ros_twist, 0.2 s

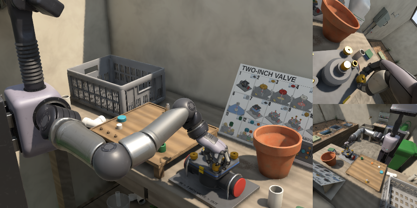R 446 -423 122, 1 0 -100, 51 -86 1, 17, tips 8 25 104, 20 54 105, 7 55 105, -8 35 48. Base. Camera -179 -1133 768, 47 78 -42, 85 -53 -4

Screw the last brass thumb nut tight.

twist: {linear: {x: -0.001, y: -0.002, z: 0.000}, angular: {x: 0.02, y: 0.03, z: -0.16}}
gripper: {position: 0.002}
thumb: {thumb_x: 0.000, thumb_y: 0.000, thumb_z: 0.000}
index: {index_x: 0.000, index_y: 0.000, index_z: 0.000}
middle: {middle_x: 0.000, middle_y: 0.000, middle_z: 0.000}
ring: {ring_x: 0.000, ring_y: 0.000, ring_z: 0.000}
cmd_vel: {linear: {x: 0.000, y: 0.000}, angular: {z: 0.00}}
